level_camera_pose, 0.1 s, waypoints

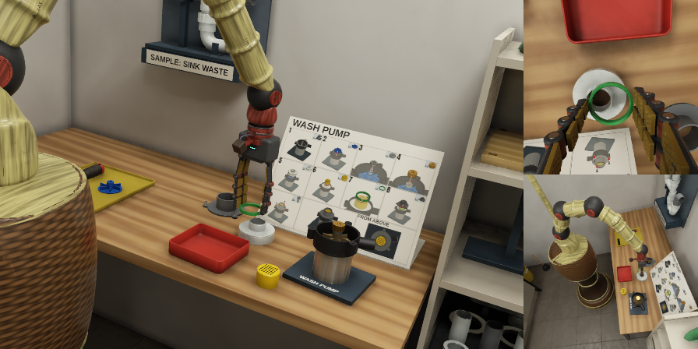R 39 574 1301, 0 100 1, -84 0 54, 58. Base. Camera 666, 4 36 93, 99 -11 0
R510643575500600501416500554058 B500500500

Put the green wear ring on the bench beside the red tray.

R490651580499600499416500553054 B500499500
